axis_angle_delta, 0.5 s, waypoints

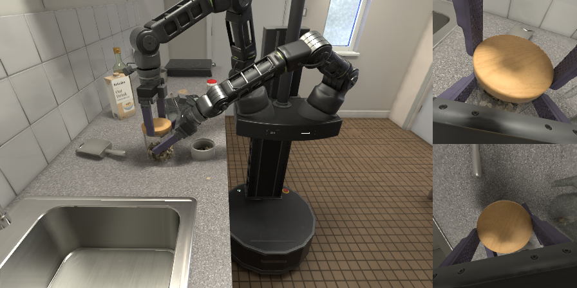R 345 -517 130, 0 0 -100, -99 14 0, 98. L 345 -516 61, 6 -79 -60, -100 -8 1, 98. Camera 1066 -309 506, -85 -1 -53, -1 100 0

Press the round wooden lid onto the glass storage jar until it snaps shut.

right position: -0.1 0.0 -1.1; rotation: -0.93 -0.35 0.09 0.2; gripper: 8.3
left position: -0.1 0.0 0.0; rotation: -0.77 -0.57 0.29 0.1; gripper: 8.3
